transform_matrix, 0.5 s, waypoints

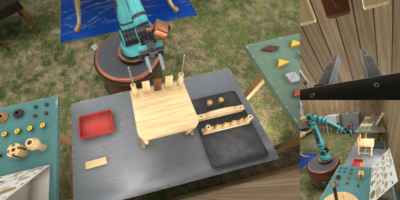R 367 -540 371, 41 -91 1, 91 41 -1, 43. Base. Camera 460 -1000 970, -13 45 -88, 98 18 -6
matrix: -0.001 0.913 0.408 0.367 -0.014 0.408 -0.913 -0.540 -1.000 -0.006 0.013 0.371; gripper: 0.043
base: 0.000 0.000 0.000

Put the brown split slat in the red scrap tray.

matrix: -0.003 0.916 0.400 0.367 -0.005 0.400 -0.916 -0.541 -1.000 -0.004 0.003 0.240
